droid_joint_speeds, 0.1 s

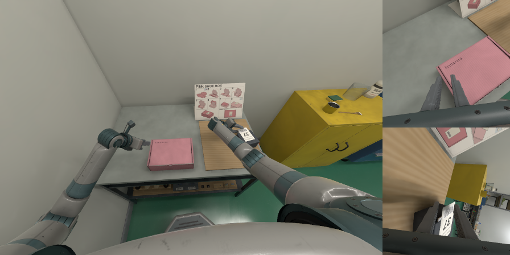R joints 34 15 -36 58 -27 -96 14, 677 -455 87, 12 -86 -50, 8 -50 87, 40. L joints 17 31 -25 119 35 -85 9, 586 199 191, 46 -26 -85, -50 -87 0, 24. Torso joints 914. Base. Head -8 50. Camera 132 -11 834, 63 -9 -77, -14 -99 0

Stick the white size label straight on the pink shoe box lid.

[0.01, -0.01, 0.00, -0.03, 0.00, 0.02, 0.00, 0.97, 0.01, -0.01, -0.01, -0.01, 0.00, 0.00, 0.00, 0.81, 0.000, 0.000, 0.000, 0.00, 0.00, 0.00]
